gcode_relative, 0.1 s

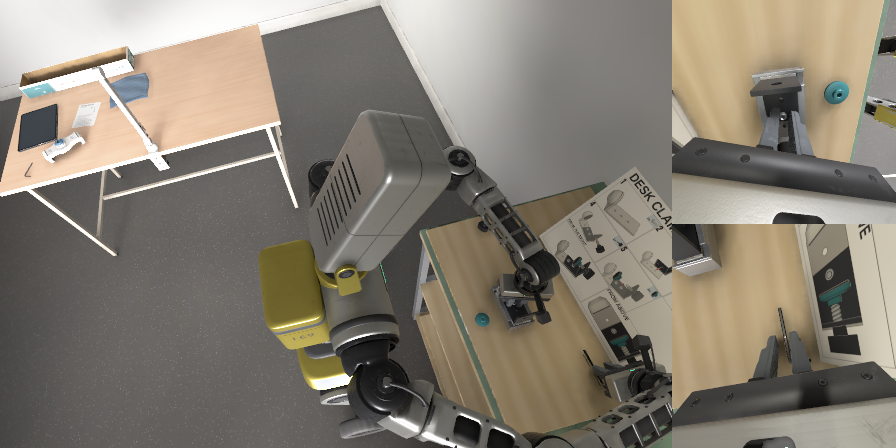R 572 -246 62, -2 42 -91, 100 4 0, 17. L 446 -48 61, 0 0 -100, -95 31 -1, 14. Base. Camera 42 -331 1106, 0 52 -86, 97 -20 -11

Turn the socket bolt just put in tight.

T2 G91 G1 X0.0 Y0.0 Z0.0 A0.0 B0.0 C12.6 S13.7
